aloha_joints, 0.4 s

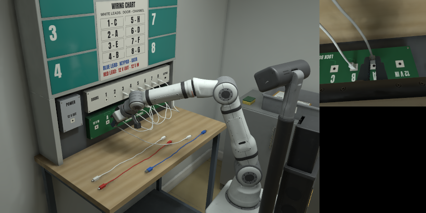R joints -28 15 92 -33 40 51, 660 226 116, 67 -5 -74, 7 100 0, 11. Torso joints 289. Base. Camera -236 1134 774, 52 -75 -41, -81 -58 2
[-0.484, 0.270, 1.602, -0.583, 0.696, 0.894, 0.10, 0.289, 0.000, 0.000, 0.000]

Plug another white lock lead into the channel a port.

[-0.476, 0.297, 1.561, -0.587, 0.704, 0.890, 0.00, 0.289, 0.000, 0.000, 0.000]
